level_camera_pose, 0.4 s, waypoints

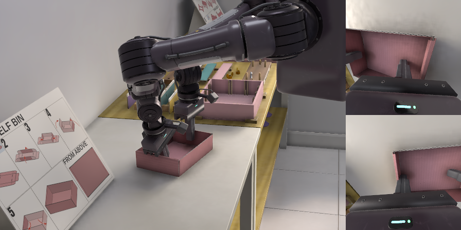R 29 712 1665, 1 100 2, -50 2 -86, 0. L -47 735 1542, 18 93 31, -48 36 -80, 0. Base. Camera 750, -1 36 93, 100 4 0
R507678666501600502450502414000 L488684636518593531452536420000 B500500500

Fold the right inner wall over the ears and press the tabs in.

R508682667502600503450504414000 L488686634517594529452534419000
